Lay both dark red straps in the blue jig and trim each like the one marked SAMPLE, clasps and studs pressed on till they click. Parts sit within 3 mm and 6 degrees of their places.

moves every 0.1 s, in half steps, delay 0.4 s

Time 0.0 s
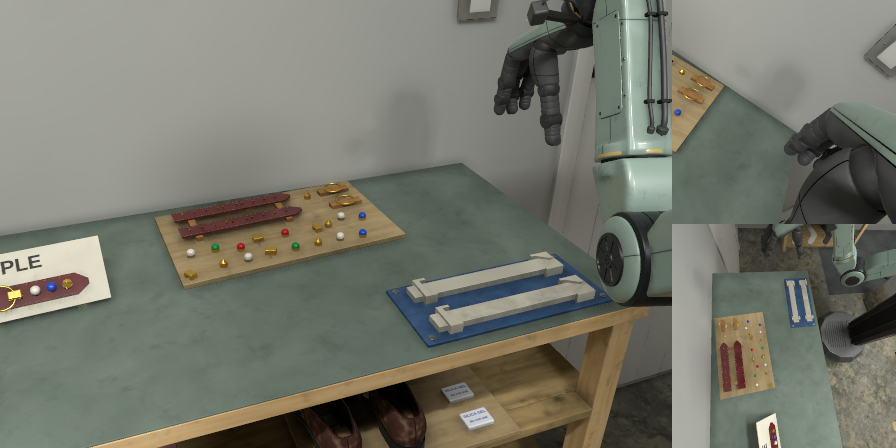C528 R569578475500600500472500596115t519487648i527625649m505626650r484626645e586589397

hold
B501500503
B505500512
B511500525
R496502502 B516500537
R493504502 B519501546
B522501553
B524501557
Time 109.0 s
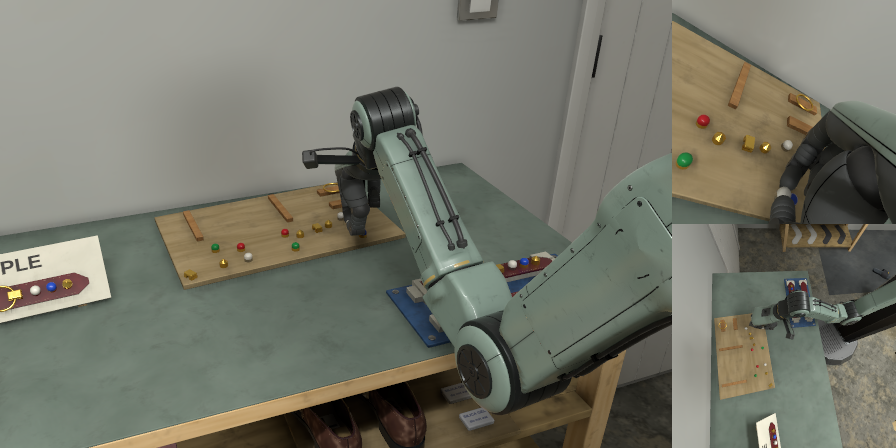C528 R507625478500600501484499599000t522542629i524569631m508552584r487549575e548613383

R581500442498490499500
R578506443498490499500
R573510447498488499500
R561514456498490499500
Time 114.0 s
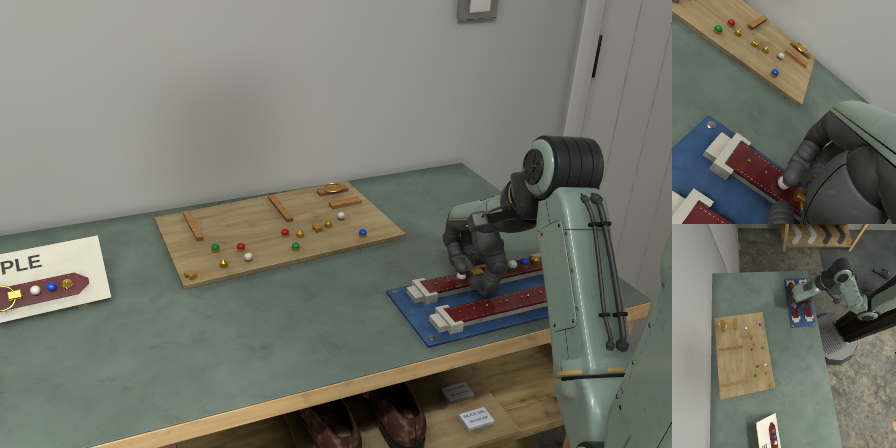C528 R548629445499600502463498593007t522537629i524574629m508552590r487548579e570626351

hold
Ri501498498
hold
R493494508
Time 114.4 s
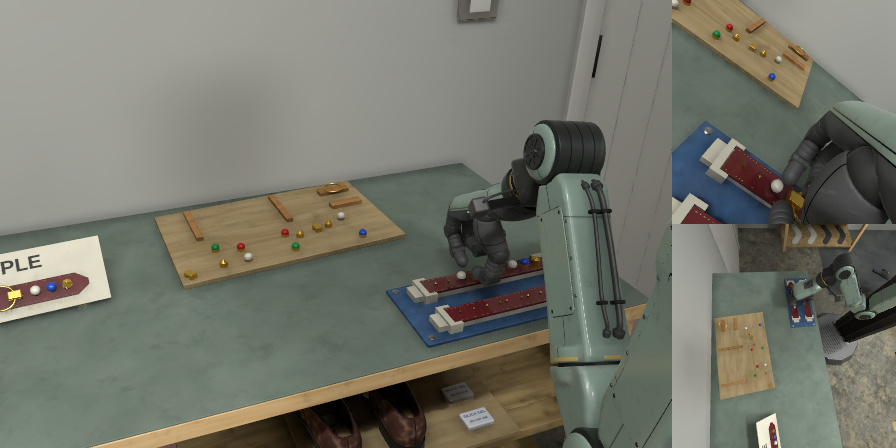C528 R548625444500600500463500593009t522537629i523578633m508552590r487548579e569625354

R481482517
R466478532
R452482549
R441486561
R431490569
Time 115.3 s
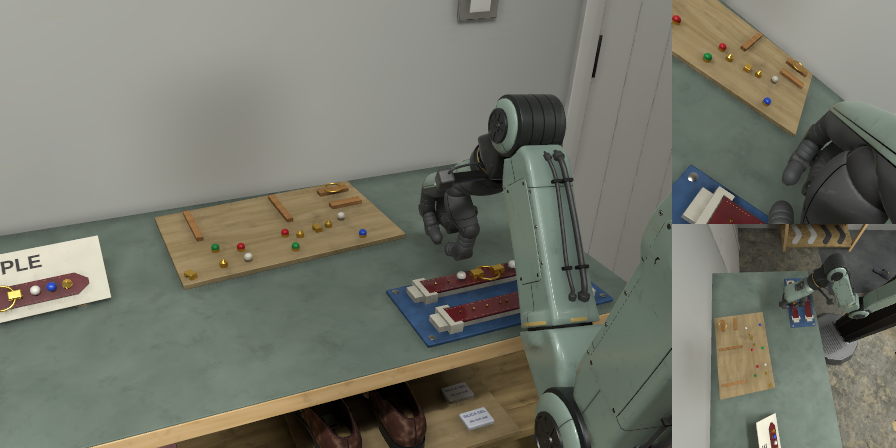C528 R540621453500600500463500593008t522537629i524576631m508552590r487548579e565622368

R427508574
R427512574
R432516568
R443520557
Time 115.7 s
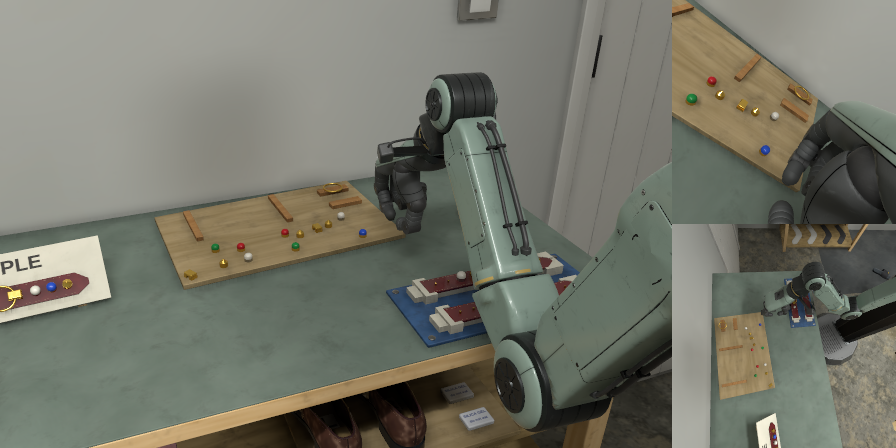C528 R521619471501600499463501593008t522537629i524576631m508552590r487548579e557615382

R458522543
R473526528
R487522516
hold
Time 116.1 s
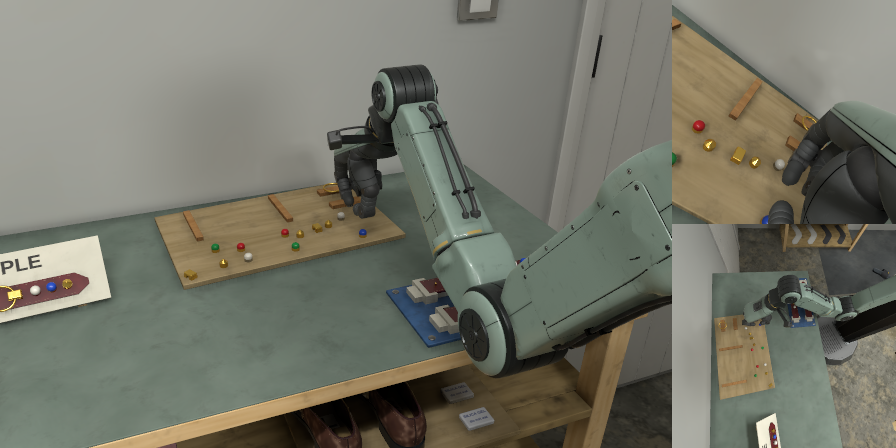C528 R505622487501600499463502593008t522537629i524576631m508552590r487548579e548607393

hold
hold
R500500500
R497502501
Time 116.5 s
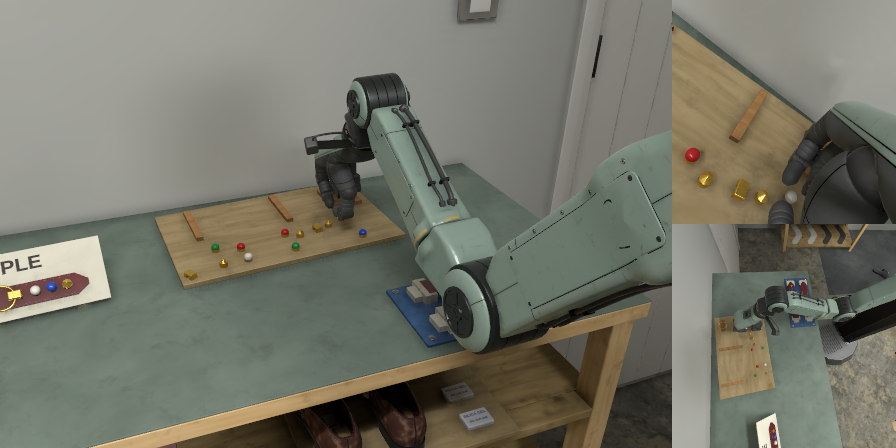C528 R498627494500600499463501593008t522537629i524576631m508552590r487548579e545604396

R492508498
R486514497
R488518498
R494520499
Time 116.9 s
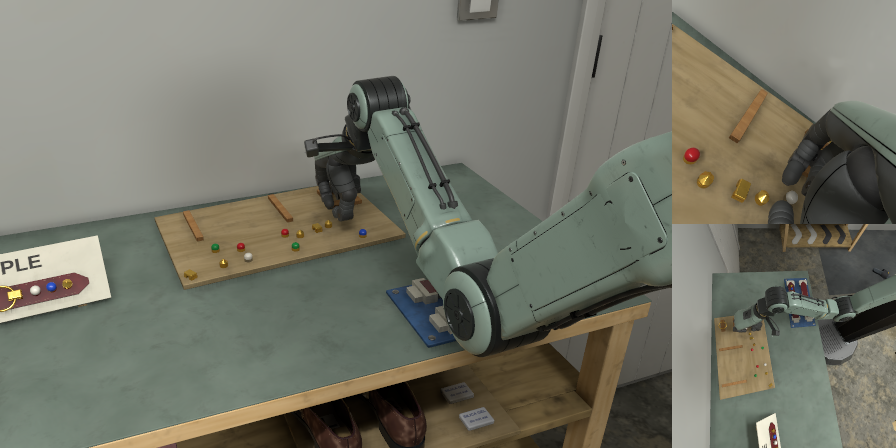C528 R498627494500600500463500593008t522537629i524576631m508552590r487548579e545604396

R498516499
R500512500
hold
hold
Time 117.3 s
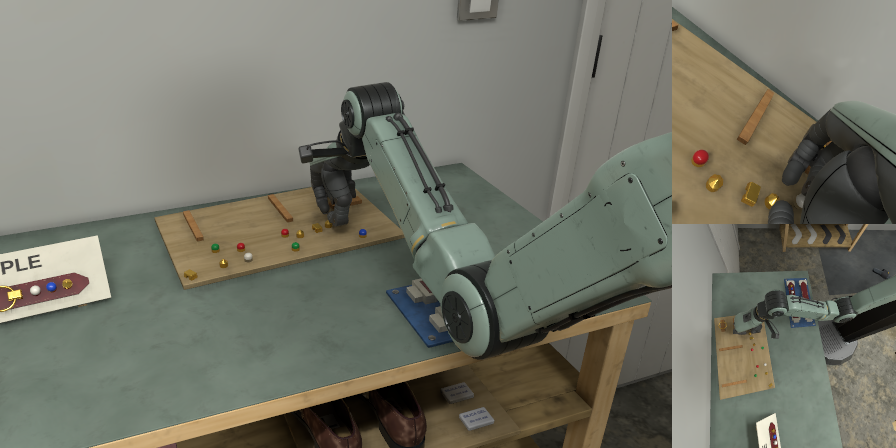C528 R496630494500600500463500593008t522537629i524576631m508552590r487548579e545604395

Ri500498500
Rt500504500i500495500
Ri500495500
Ri501495500
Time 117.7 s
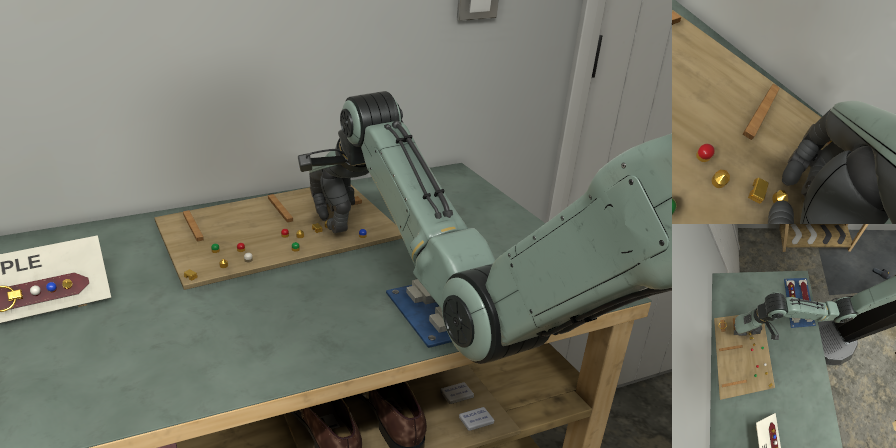C528 R496633494500600500463500593008t522537629i524576631m508552590r487548579e545605394

Rt500503500i501495500
Ri501495500
Rt500503500i500495500
Rt500500499i500498499m499500499
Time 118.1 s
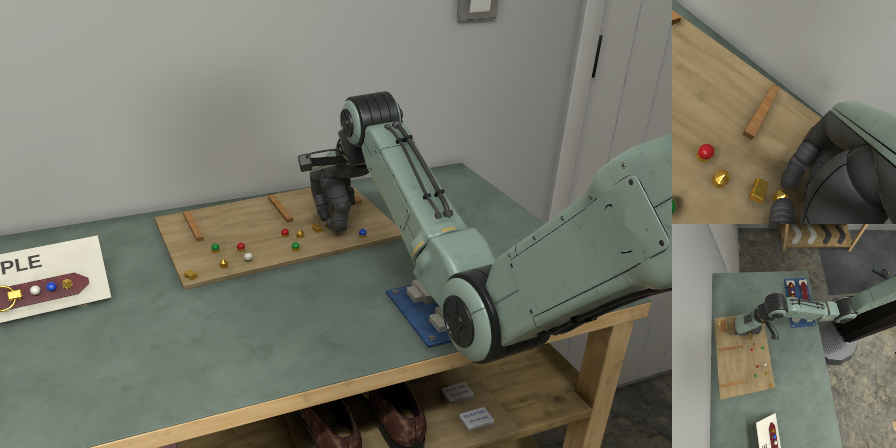C528 R496633494500600500463500593003t522540629i524572631m508552590r487548579e545605394

Rt500501498m500500497r500500498
R500500500m500500496r500500497
R500496500t500504498i500497499m500500496r500500496
Rm500500497
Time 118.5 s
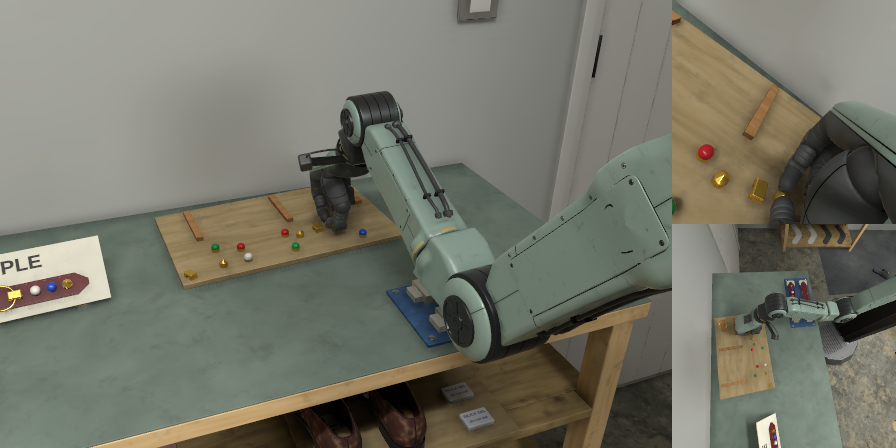C528 R496632494500600500463500593000t522542630i525568632m508552590r487548579e545605394

Rm500500498r500501497
hold
hold
R501486498
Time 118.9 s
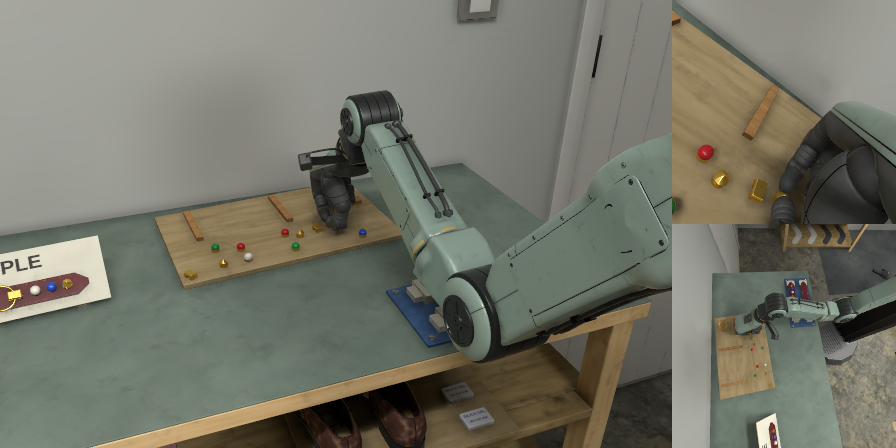C528 R496632494500600500463500593000t522541629i524567631m508552585r487548576e545605394

R504472493
R517466482500502500500
R531468469
R546472455500502500500
R559478444498504499500
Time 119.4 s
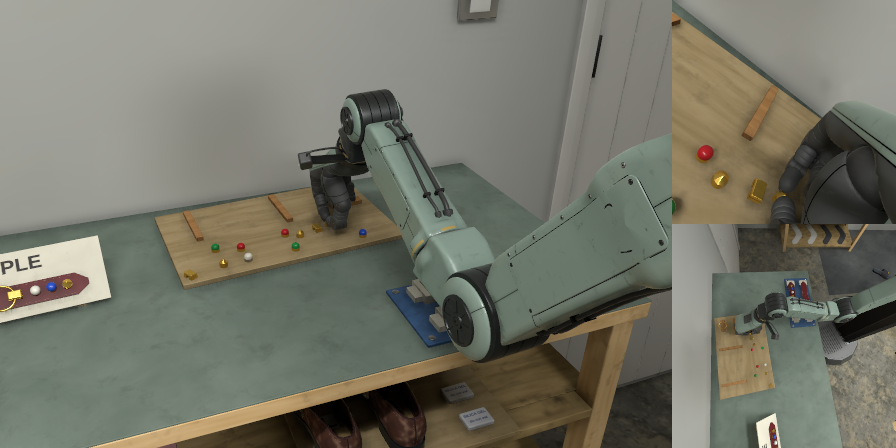C528 R496631494500600500463500593000t522541629i524567631m508552584r487549574e545605394

R566486436
R568490432498502499500
R570494432498502499500t501503499m500500499
R570496432498502499500
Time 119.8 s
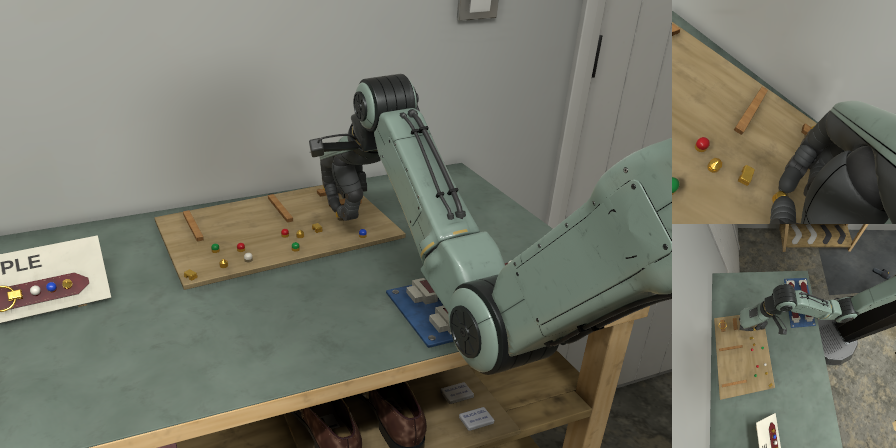C528 R502624487500600501465499594000t522541629i524567631m508552584r487549574e548608391

R569500431498504499500
R568504432
R567508434497502498500
R562510438497502498500
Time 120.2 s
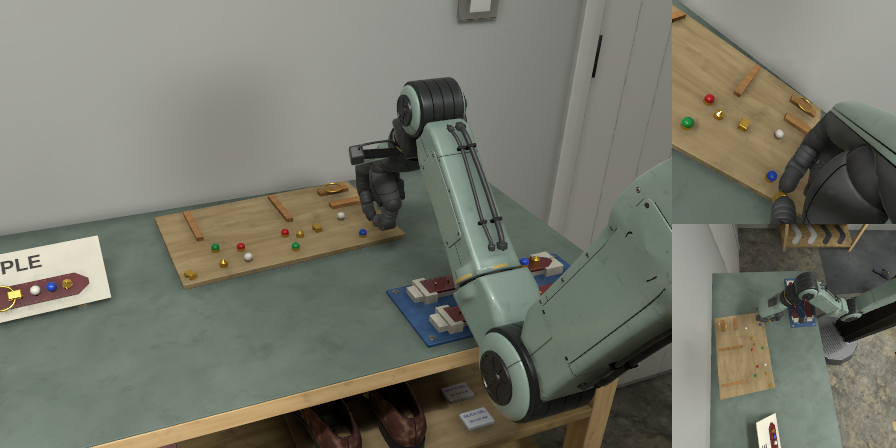C528 R517621473500600501467499594000t522541629i524567631m508552584r487549574e555616381

R552514449
R543516460498502499500
R530518471498504499500
R517518482
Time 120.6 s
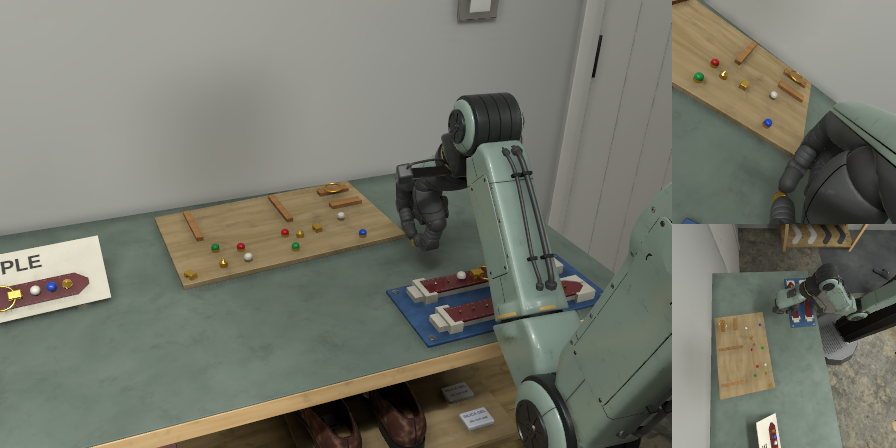C528 R532622458500600501469499595000t522541629i524567631m508552583r487549574e563622368

R508512493
hold
hold
hold
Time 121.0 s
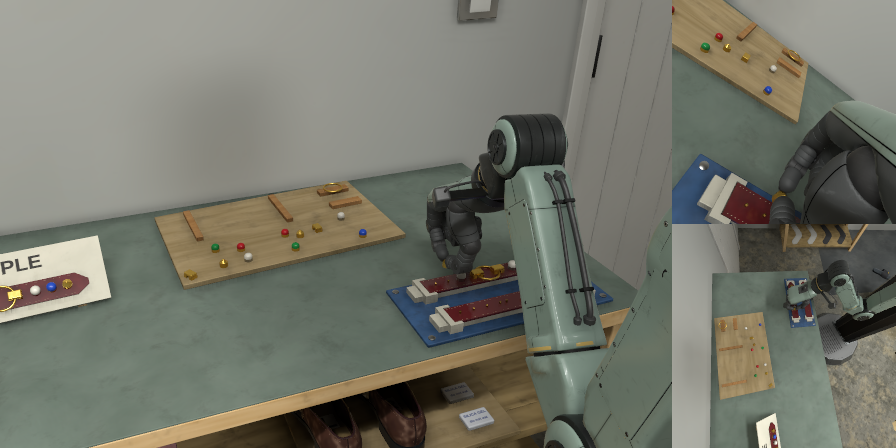C528 R541625449500600501471499596000t522541629i524567631m508552583r487549574e567625358

R497506498
R495512497
R497514498
R498512499
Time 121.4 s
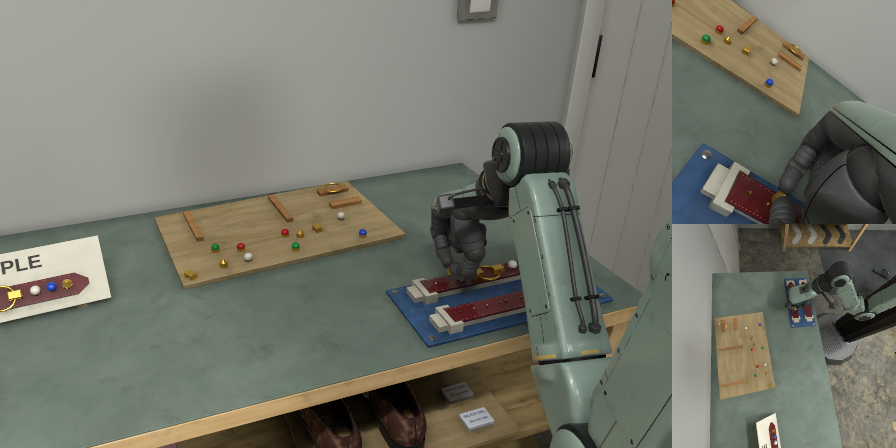C528 R542626448500600500471500596000t522541629i524567631m508552583r487549574e567625356

R500510500
R500506500
R500504500
R500502500
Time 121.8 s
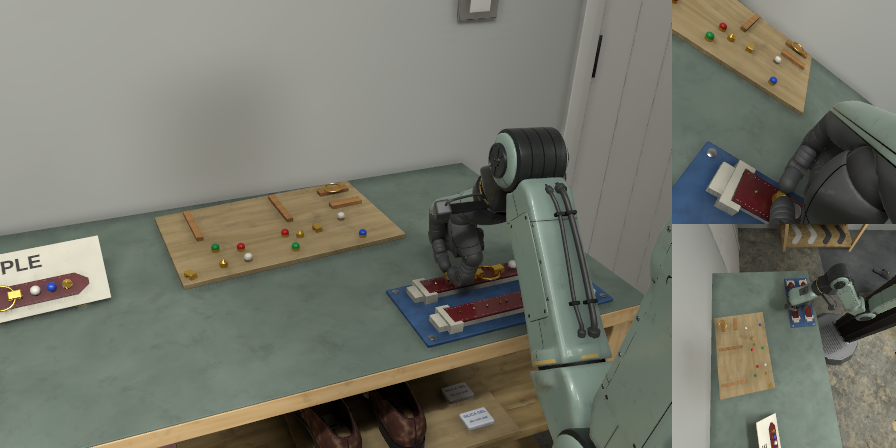C528 R541628447500600500471500596000t522541629i524567631m508552583r487549574e567625355

hold
hold
Rt500501500i500498499
Rt500501500i500499500
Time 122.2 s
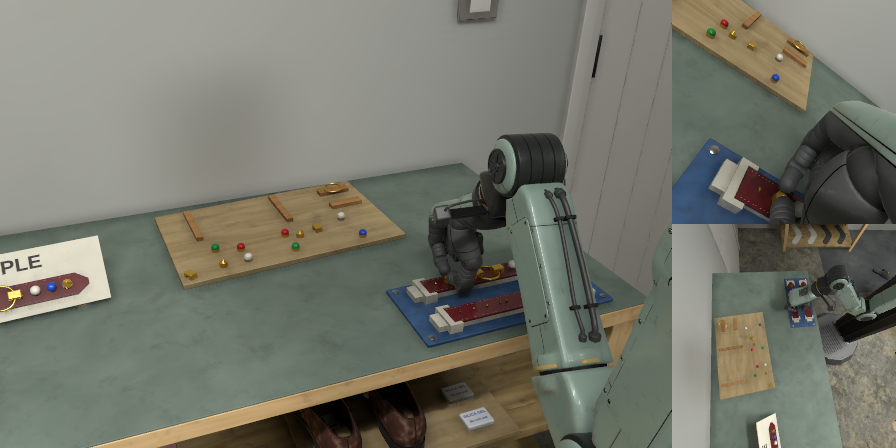C528 R541630447500600500471500596000t522541629i524567631m508552583r487549574e568625353

Rt500499500i500501500
hold
Rt500498500i500502500
Rt500498500i500502500
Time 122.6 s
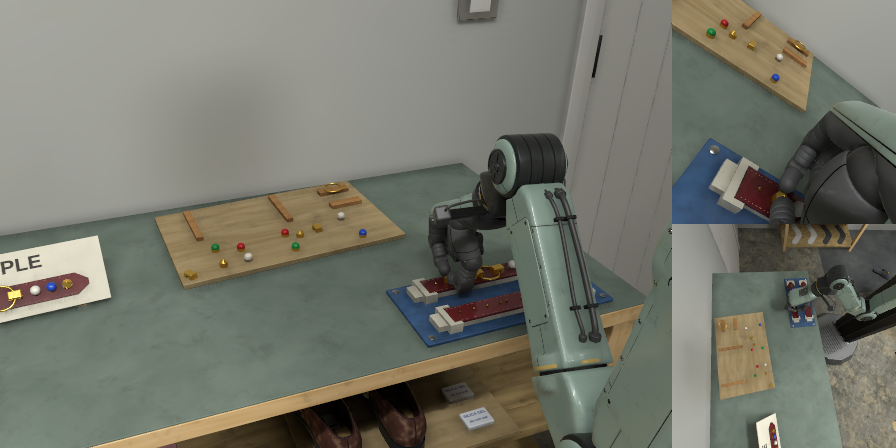C528 R541630447500600500471500596000t522541629i525567631m508552583r487549574e568625353

Rt500494500i499506500
Rt500496500i499507500m500500503r500499503
Rt500498500r500499504
Rt500501500m500500505r500499505
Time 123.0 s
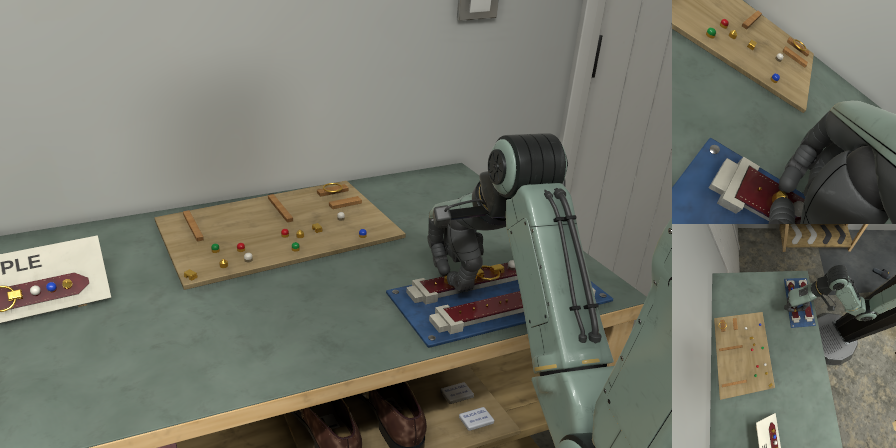C528 R541630447500600500471500596001t522540629i525568631m508552583r487549574e568626353

R500494500m500500504r500500503
R500486500r500500502
R501484494
R504488484
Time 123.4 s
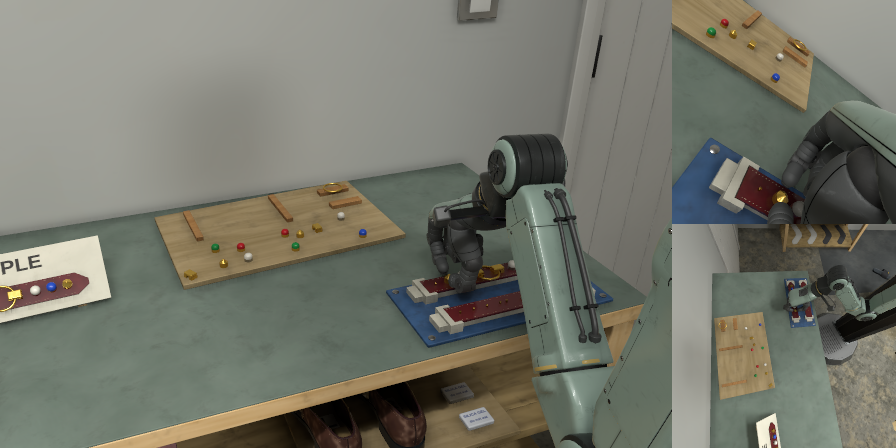C528 R541630447500600500471500596009t522535629i524575631m508552585r487548576e568626353

R508492477
R508496477
R504502484
R502508492
